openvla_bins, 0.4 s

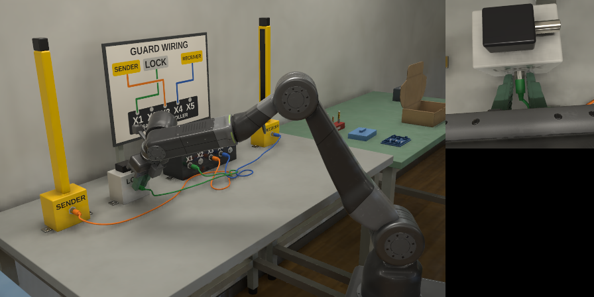R -243 105 1358, -37 70 61, 67 -26 70, 19. Base. Camera 569, -3 -95 -31

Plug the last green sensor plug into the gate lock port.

130 125 125 128 128 128 66 128 128 128
